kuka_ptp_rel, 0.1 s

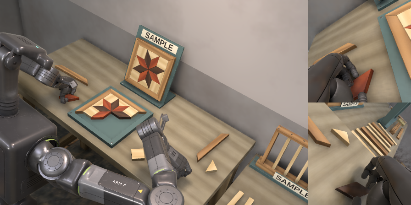R joints 122 77 -112 129 -120 105 -58, 412 -411 23, 4 1 -100, 29 -96 0, 25, tips 16 19 106, 16 74 107, 6 43 74, -10 40 66, -21 39 59. L joints 87 49 -78 138 47 -104 99, 427 169 6, 1 -3 -100, -95 -31 0, 19, tips 17 -22 106, 17 -70 108, 6 -43 74, -10 -40 66, -21 -39 59. Torso joints 166. Base. Camera -311 -770 1074, 62 41 -67, 63 -77 10

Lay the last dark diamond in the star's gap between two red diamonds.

L: GRIP(21.3)
L: SET_thumb({thumb_x 0.2, thumb_y 3.2, thumb_z 0.1})
L: SET_index({index_x 0.3, index_y 3.3, index_z 0.1})
